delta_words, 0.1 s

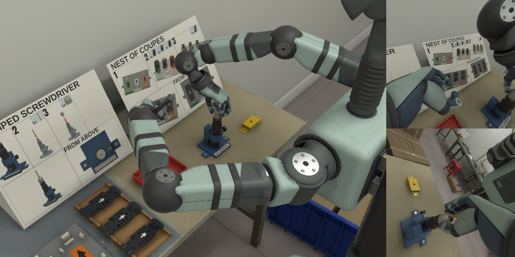R 83 954 1102, 0 100 0, 97 0 -25, 21, tips 13 22 104, 20 56 105, 6 57 105, -8 34 53. L -81 905 1036, 57 71 42, 61 -1 -80, 8, tips 14 -25 90, 15 -54 91, 5 -37 62, -8 -34 55. Base. Camera 1114, 0 68 73, 100 -1 0

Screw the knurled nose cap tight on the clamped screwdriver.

R right 1 cw 19 close 15t500513496i499494498m500495498r500500498 L right 0 open 1t500500500i500500500m500500500r500500500 B500500500
